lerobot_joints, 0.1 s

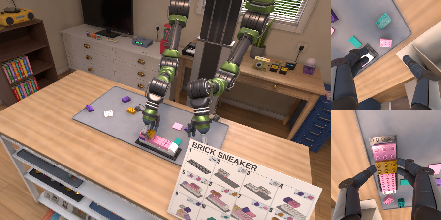R joints -16 40 67 -11 -72 -162, 711 -54 941, -5 0 -100, -100 3 5, 41, tips 0 -29 144, 12 30 146, -12 30 146. L joints -9 44 70 -30 -89 -133, 724 175 1008, -2 -2 -100, 71 70 -2, 76, tips 0 47 146, 12 -46 147, -12 -46 147. Torso joints 622. Base. Camera 1371 286 1662, -73 -30 -61, -43 90 8
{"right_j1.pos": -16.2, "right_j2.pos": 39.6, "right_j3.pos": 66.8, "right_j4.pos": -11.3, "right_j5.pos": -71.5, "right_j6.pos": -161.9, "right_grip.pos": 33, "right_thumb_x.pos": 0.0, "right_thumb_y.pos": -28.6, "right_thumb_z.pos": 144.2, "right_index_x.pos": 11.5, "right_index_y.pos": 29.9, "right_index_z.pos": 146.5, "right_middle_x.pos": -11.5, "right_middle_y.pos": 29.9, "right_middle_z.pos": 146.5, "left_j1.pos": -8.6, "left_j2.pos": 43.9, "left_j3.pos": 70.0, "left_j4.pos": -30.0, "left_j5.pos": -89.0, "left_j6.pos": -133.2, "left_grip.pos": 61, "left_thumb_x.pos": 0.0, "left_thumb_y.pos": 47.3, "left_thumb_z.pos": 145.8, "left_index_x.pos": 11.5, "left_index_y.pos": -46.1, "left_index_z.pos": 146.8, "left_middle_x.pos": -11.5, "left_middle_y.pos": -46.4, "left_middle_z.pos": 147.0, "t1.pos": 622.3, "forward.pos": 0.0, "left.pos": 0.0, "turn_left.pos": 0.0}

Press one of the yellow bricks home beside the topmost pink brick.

{"right_j1.pos": -16.2, "right_j2.pos": 39.3, "right_j3.pos": 66.2, "right_j4.pos": -11.3, "right_j5.pos": -70.6, "right_j6.pos": -161.8, "right_grip.pos": 21, "right_thumb_x.pos": 0.0, "right_thumb_y.pos": -5.6, "right_thumb_z.pos": 137.2, "right_index_x.pos": 11.5, "right_index_y.pos": 6.9, "right_index_z.pos": 139.5, "right_middle_x.pos": -11.5, "right_middle_y.pos": 6.9, "right_middle_z.pos": 139.5, "left_j1.pos": -8.6, "left_j2.pos": 43.9, "left_j3.pos": 70.0, "left_j4.pos": -30.0, "left_j5.pos": -89.0, "left_j6.pos": -133.2, "left_grip.pos": 61, "left_thumb_x.pos": 0.0, "left_thumb_y.pos": 47.9, "left_thumb_z.pos": 145.7, "left_index_x.pos": 11.5, "left_index_y.pos": -46.0, "left_index_z.pos": 146.6, "left_middle_x.pos": -11.5, "left_middle_y.pos": -46.8, "left_middle_z.pos": 147.0, "t1.pos": 622.4, "forward.pos": 0.0, "left.pos": 0.1, "turn_left.pos": 0.0}
